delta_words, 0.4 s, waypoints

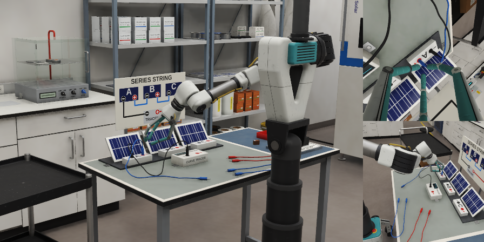R -136 577 2212, -57 78 24, -73 -62 29, 22, tips 0 -17 199, 15 9 200, -15 9 200. Base. Camera 687, 0 22 98, 100 -1 0

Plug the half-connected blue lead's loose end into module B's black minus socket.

R right 52 up 9 near 60 tipnear 6 ccw 3 tipright 24 close 1t500500501i500500500m500500500 B500500500
